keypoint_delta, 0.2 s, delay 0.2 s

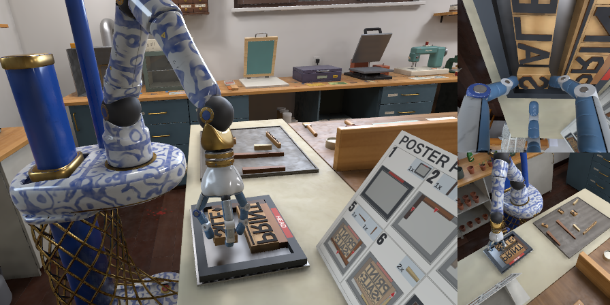R -21 394 497, 5 97 -26, 94 -13 -31, 53, tips 0 -36 146, 31 18 147, -27 16 146. Base. Camera 452, -2 39 92, 100 4 0

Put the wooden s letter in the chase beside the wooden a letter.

R500521503504499498496500501t500502499i498497499m500500500
